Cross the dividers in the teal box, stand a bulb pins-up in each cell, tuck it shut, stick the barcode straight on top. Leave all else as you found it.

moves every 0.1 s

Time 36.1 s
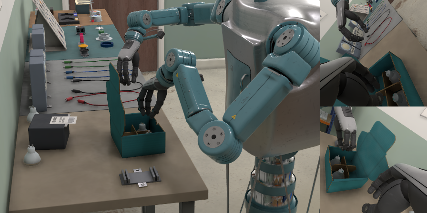C521 R477642678507599486447491415023t515528624i521565625m504566625e534601757 L495650625480598491559505420010t516463622i521440624m504436624e541640551

Lt499510503i500494502m500498501
Li500493502
B501496500
B504485500
B507470500
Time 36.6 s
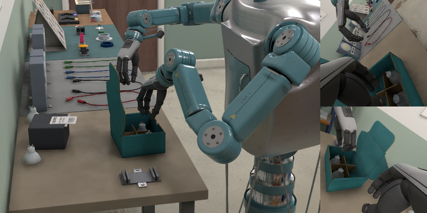C521 R476641679507599486447492415023t515528624i521565625m504566625e533601760 L494650626480598492559505420021t515471624i521435625m504435625e540640553

B510457501
B512450501
L500500501 B512451501
B510459500
B507472500
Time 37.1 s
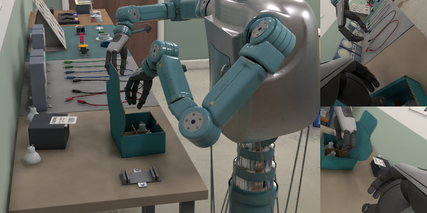C521 R464642703507599485447491415023t515528624i521565625m504566625e521601782 L482650650481598491559505420021t515472624i521435625m504435625e529640576

B503488500
hold
hold
hold
hold
